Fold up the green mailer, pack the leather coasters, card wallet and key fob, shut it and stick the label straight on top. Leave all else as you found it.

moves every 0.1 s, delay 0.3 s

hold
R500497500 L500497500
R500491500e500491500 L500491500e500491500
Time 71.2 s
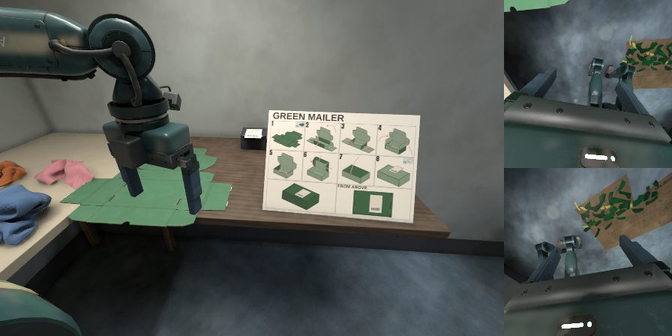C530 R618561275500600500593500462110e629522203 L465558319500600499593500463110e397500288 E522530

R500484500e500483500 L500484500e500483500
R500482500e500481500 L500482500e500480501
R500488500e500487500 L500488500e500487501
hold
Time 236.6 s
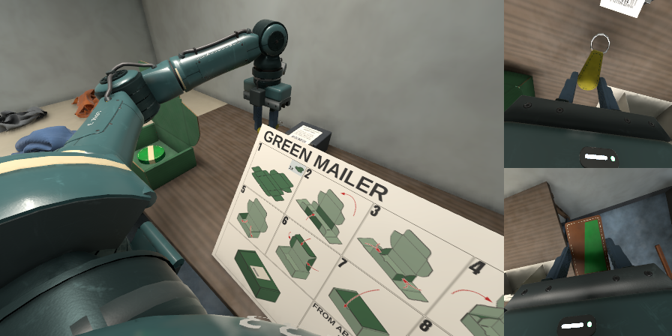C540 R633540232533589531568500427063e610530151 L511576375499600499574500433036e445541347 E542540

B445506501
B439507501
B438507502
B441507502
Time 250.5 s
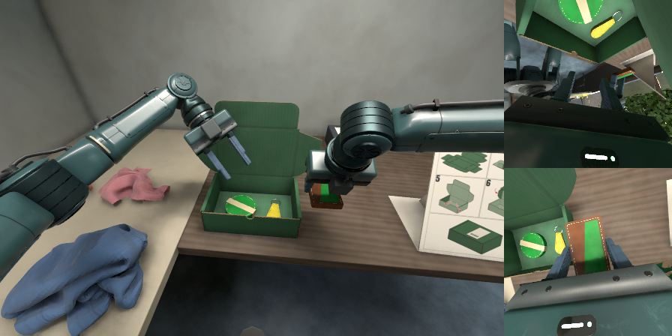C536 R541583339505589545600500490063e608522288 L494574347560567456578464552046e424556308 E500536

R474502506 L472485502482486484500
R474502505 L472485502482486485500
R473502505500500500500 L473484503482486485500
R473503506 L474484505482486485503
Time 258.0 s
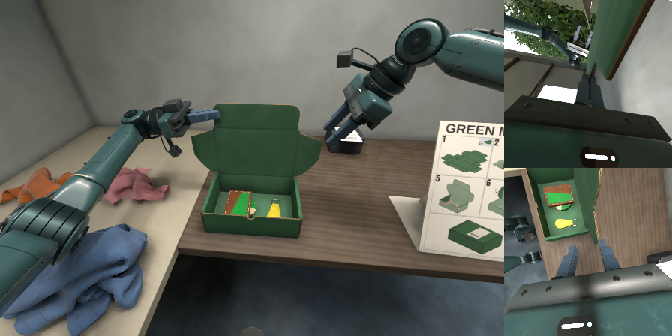C536 R546560359458588524510479597040e611525286 L484549370598483489510493599002e421572303 E500536

R489524506
R489523506499501499500
R493514504
R497505501500500500500
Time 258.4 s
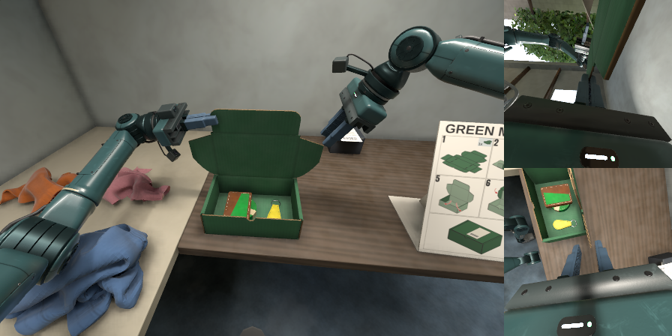C536 R544564360458588524510479597022e611527287 L483550364598483487510481598002e418577299 E500536

hold
R501499500500500500478
R500499500500500500500
hold
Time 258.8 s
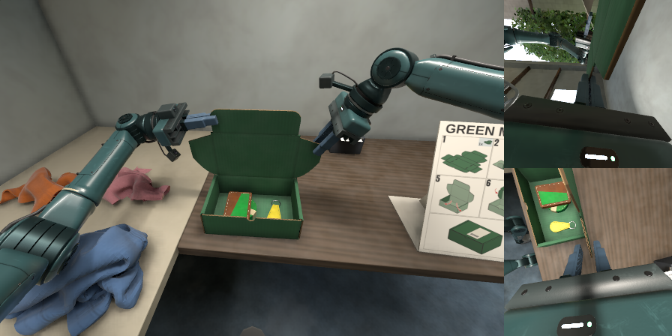C536 R541570362459588523511480597022e609529289 L483550364598483486510481598002e418577299 E500536

R500500500
hold
hold
hold
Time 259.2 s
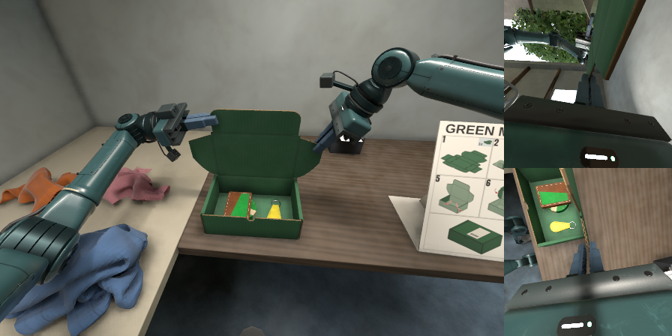C536 R541570362458588523511479597004e609529289 L483550364598483486510481598002e418577299 E500536

hold
L499501497514499499500
L499503492527499497500e499501499
L499504490532499497500e499502499
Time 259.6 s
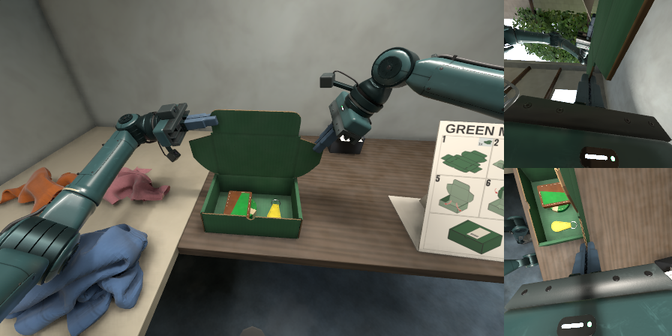C536 R541570362458588522511480597002e609529289 L483550364598483486511482598002e418577299 E500536

L499505490531499497500
L499507492530499497500
L499507492531499497500
L499508493531500497500
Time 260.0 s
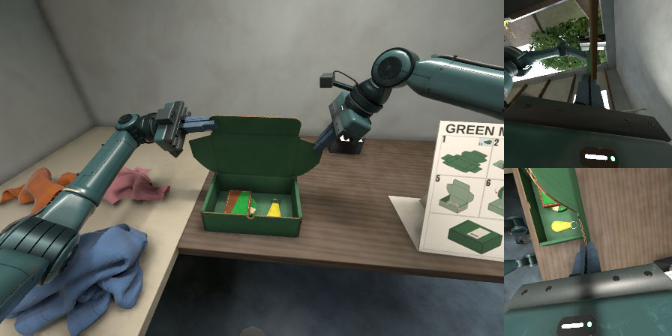C536 R541570362458588523511479597001e609529289 L483551361597485481509449585002e418577299 E500536

L499509494531500497500
L499510495531499497500
L500510496531499497500
L500510498530499497500
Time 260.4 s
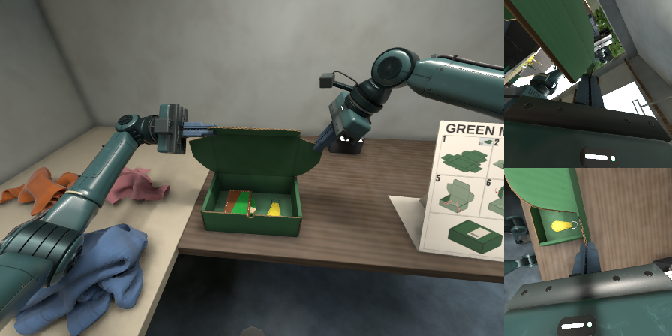C536 R541570362459588523511479597001e609529289 L483554358596490475506417556002e419578299 E500536

L500511499530499497500
L500511500531499497500
L500512501531499497500
L500511502530499497500e498500499
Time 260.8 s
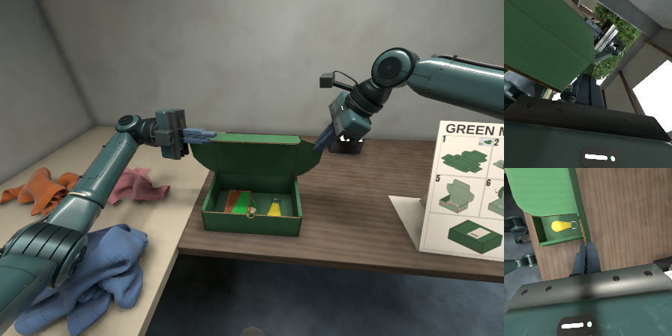C536 R541570362459588523511479597001e609529289 L482558356596497472502401516002e420579299 E500536

L500511503530499497500
L500511504530499497500
L501511505530499497500
L501510507530500497500
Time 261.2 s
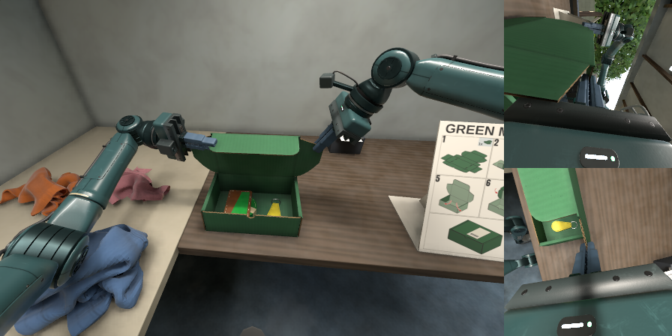C536 R541570362459588523511479597001e609529289 L482563356596505472497404473002e421579299 E500536

L501509507528500497500
L500506505518499498500
L500503502
L500502501501500499500
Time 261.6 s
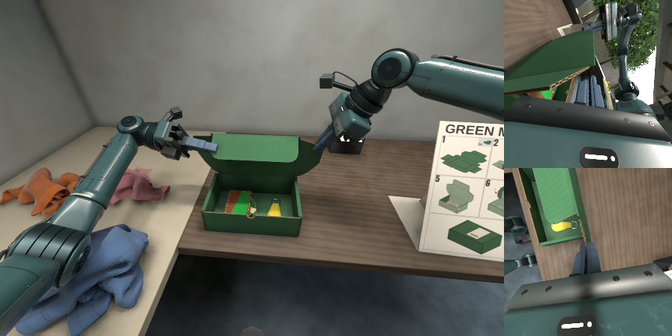C536 R541570362459588523511479597001e609529289 L483567358596511475493421439002e421580299 E500536

L500501501500500499500
hold
L500501500498500499500
L500498497488500500500
L500495495476500501510
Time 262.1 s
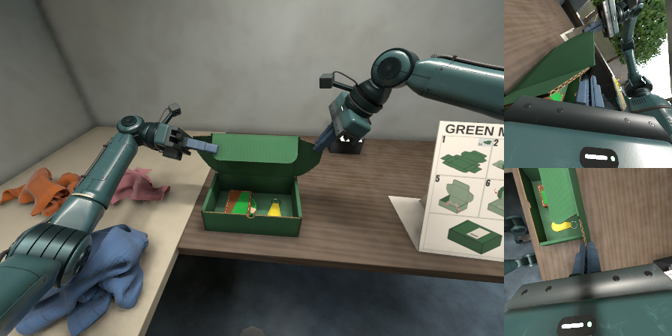C536 R541570362459588523511479597001e609529289 L483568359596513477492432427002e422580299 E500536

L499492494470500501505
L500491494469500501506
L501491495468501502500
L501490496468501502516e497498501
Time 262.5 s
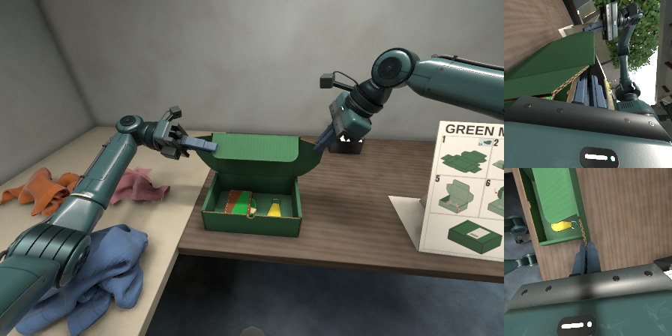C536 R542570362459588523511480597001e609529289 L482566358596511476495418442011e421580299 E500536

L501489497469501502500
L500488499470500502508
L500488500470501502500
L498490501472501502500
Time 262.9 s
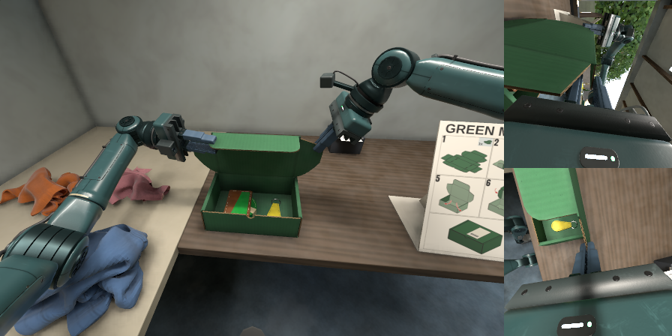C536 R542570362459588523511480597001e609529289 L482562356596503473498401483020e421579299 E500536

L490494503482500501500
L480498506492500501500
L474500507497500500500
L475500507500501500500
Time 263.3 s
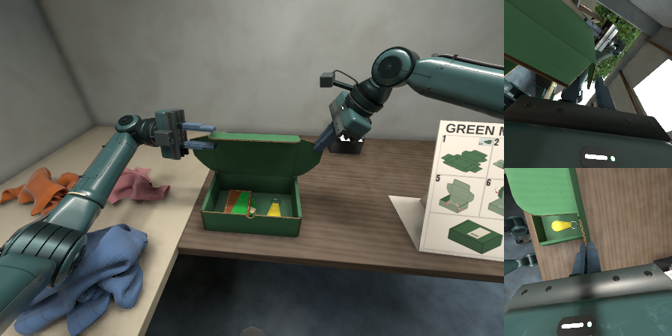C536 R541570362459588523511480597001e609529289 L482558356596496472503403524028e420579299 E500536

L482501504511505504500
L490500502522509507503
L495499501524510507500
L497500501520509506500
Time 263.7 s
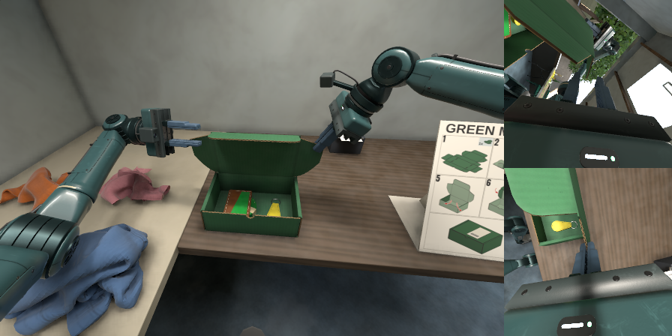C536 R541570362459588523511480597001e609529289 L472558359596496472504404526028e418575300 E500536

L497501501518508506500e506466509
L497500501517507505500e501466506
L496500501516506505500e499468504
L497500501516506505500e501470504
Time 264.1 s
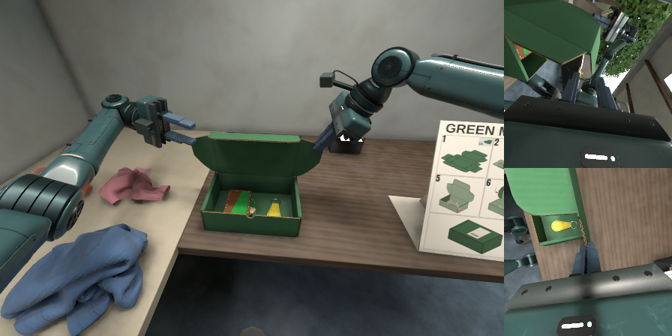C536 R541570362459588523511480597001e609529289 L469558360591515461514401493031e423561307 E500536

L496501502516506505503e503473503
L495501502519507506500e507475502
L495502502524510508500
L495501504528512509500
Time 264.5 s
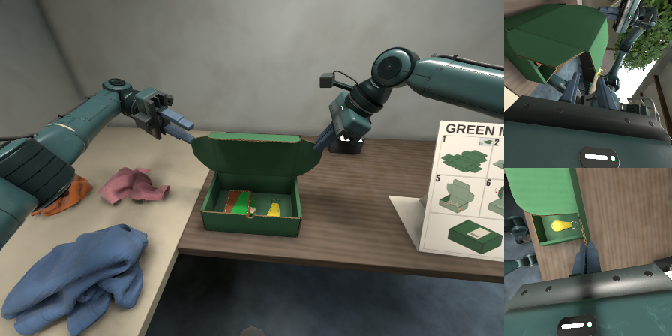C536 R541570362459588523511480597001e609529289 L468558360585531458518407469032e423547309 E500536

L494501505530513509500
L495501505530513509500
L495502506530512509503
L497502506530512509500
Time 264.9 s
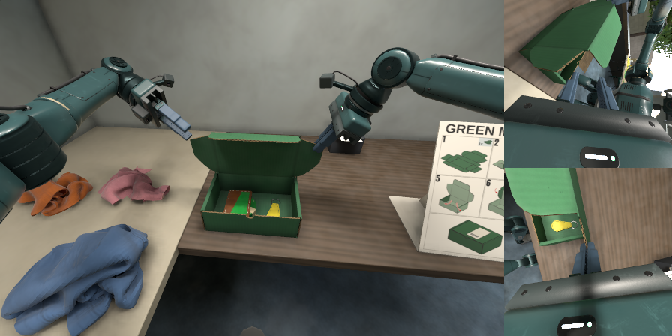C536 R541570362459588523511480597001e609529289 L466558362575554461520426436034e424538309 E500536

L498501507530512509503e476487488
L498501507530512509500e476487487
L498500507530512509500
L498501507530512509500
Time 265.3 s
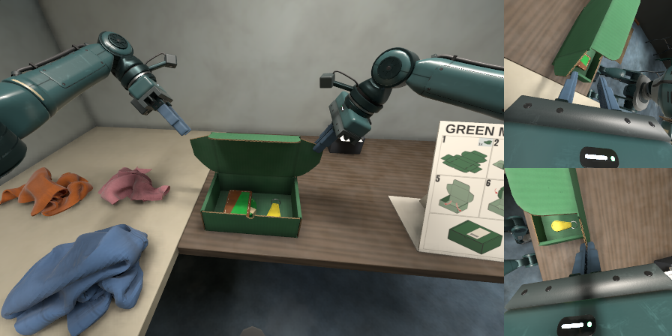C536 R541570362459588523511480597001e609529289 L464559364561576477512463408039e416533305 E500536

L498501508530512509500
L499500505522509506500
L500499502511504503500
hold
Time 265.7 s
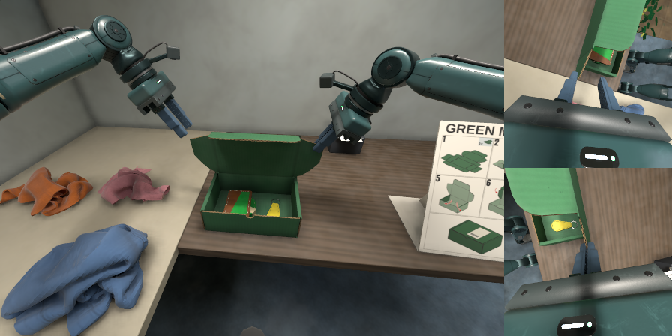C536 R541570362459588523511480597001e609529289 L463560367548587504496507400039e406529300 E500536

hold
L501502500499500500492
L505511502
L509520503499500499484
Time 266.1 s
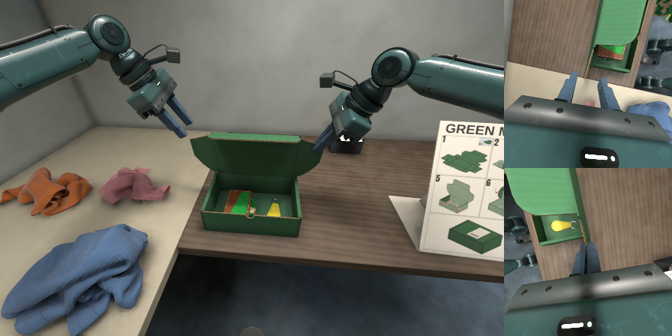C536 R541570362459588523511480597001e609529289 L463559368545588515489522403039e401529297 E500536

L511525504e503508503
L511523504
L507514502
hold
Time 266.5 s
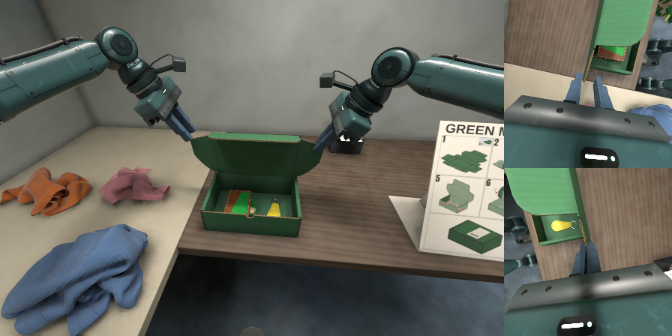C536 R541570362459588523511480597001e609529289 L465565369546588514489521403022e402531298 E500536

L500500500
L500500500500500500478
hold
hold
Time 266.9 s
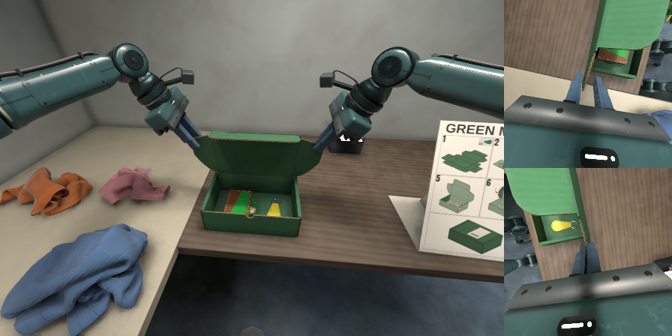C536 R541570362459588523511480597001e609529289 L468570370546588514489521403022e403533299 E500536

hold
hold
hold
hold
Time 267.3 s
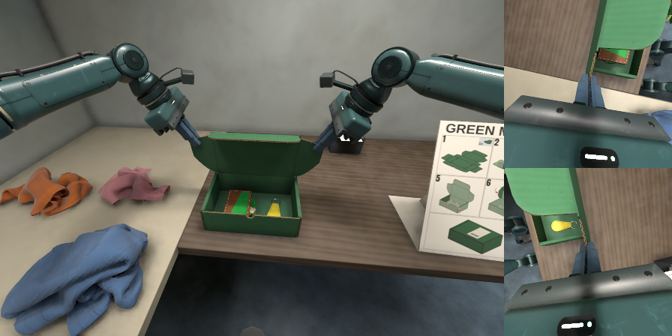C536 R541570362459588523511480597001e609529289 L468570370546588513489520403002e403533299 E500536

hold
R499500497501510502500e507495492 L500500496500489498500
R499501493502521505500 L500500492500479496500
R497501490502526506500 L501500489500474495500
R497502491501526506500 L502501490500474495500
R496503492501526506500 L503502491500474494500
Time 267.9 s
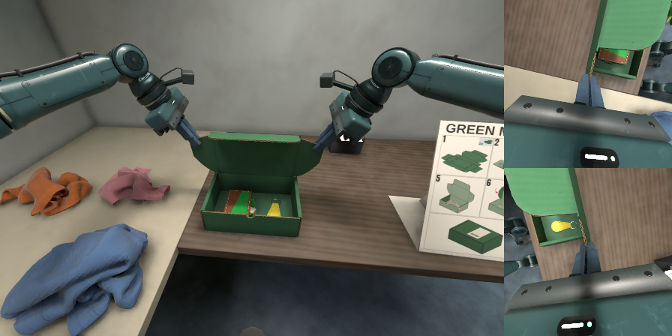C536 R541570361459588525516480597001e609528288 L468570369546587516495520402002e402532298 E500536

R495502491501526506500 L504502491500474494500e489493489
R493502491501526506500 L505501491500474494500e493489491
R493503492501526506500 L506502491499474494500
R492504493501526506500 L506503491499474493500
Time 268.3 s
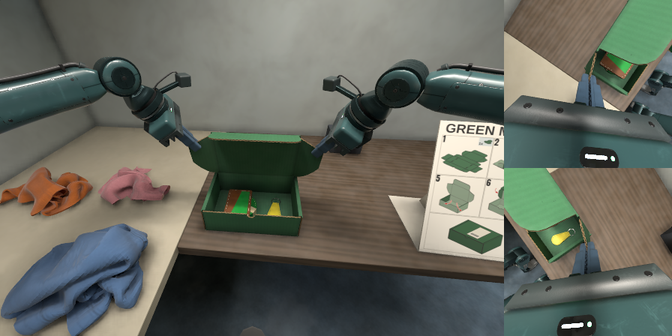C536 R540571358465583542552480583001e614526283 L468571365544583534533520408002e393532292 E500536

R491503493502525506500e489491508 L507503491500474493500
R491503493502525506500e485491511 L508503492500474493500
R490503494502526506500e484492513 L509502492500475493500
R490504495502526507500 L509503493500475493500
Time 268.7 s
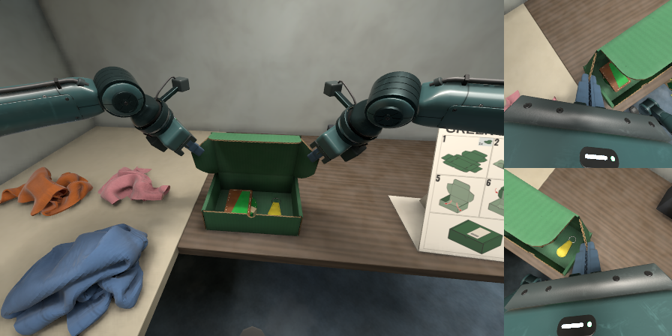C536 R537571354476579556580484557001e613523283 L470571361535579549566516427002e391528289 E500536

R490504496503525507500 L509503494501475492500
R490504496503525507500 L510503495501475492500
R490505496504524507500 L510504494502476492500
R491508493509519505500 L507507491507481492500
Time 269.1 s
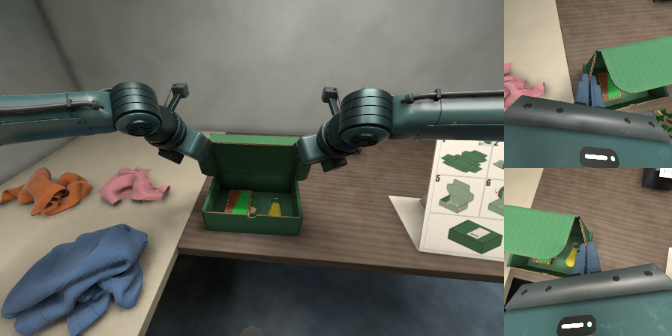C536 R534572352492575565597491523001e607520288 L473572358522575562590510457002e394526291 E500536

R494512489515512502500e481504513 L504511488513488493500
R496518486520506499500e482509513 L501517485519494495500e500517504
R498522484524502497500e480516516 L499521484523498497500e499524504
R498524485526501497500e475524519 L499524485525500497500e501532506
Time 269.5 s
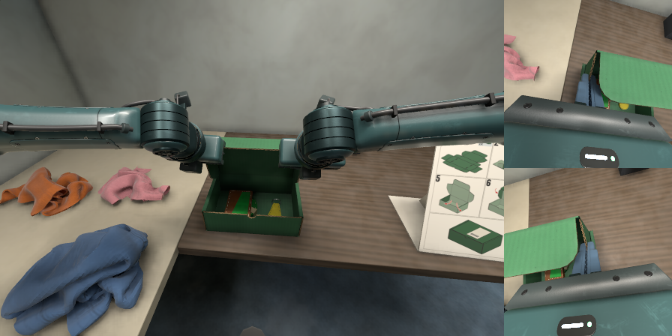C536 R530574350508570571599500489001e597521295 L477574355507569572599501489002e400527296 E500536

R498523487524500497500e471528518 L499523487524500497500e505535506
R499515492516500498500e479520512 L500515491515500498500
R499506497
hold
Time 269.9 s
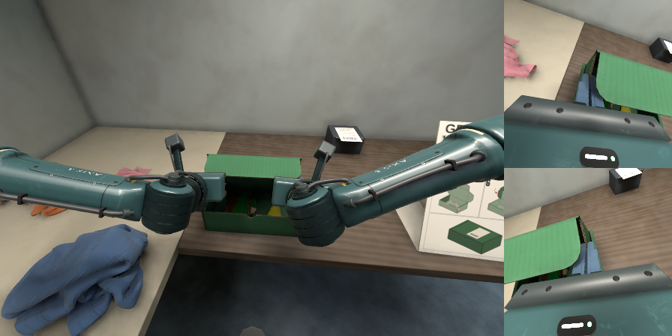C536 R529582344512542590599503485002e589527302 L477582349507542591600497494002e401537298 E500536

hold
hold
L501500500499501500511
hold
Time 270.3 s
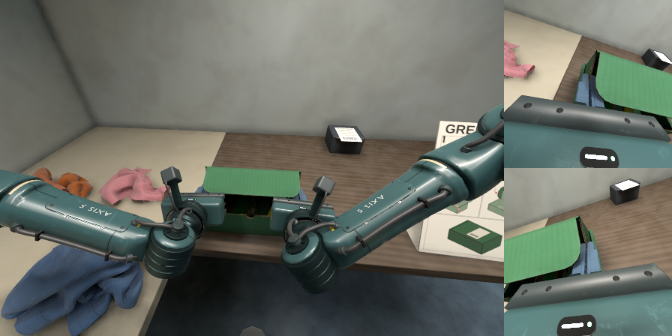C536 R528586341513529595599504486001e584532305 L476586347507529596600496494002e402543300 E500536

hold
hold
L500499500
L499497492
L499495483500499500500
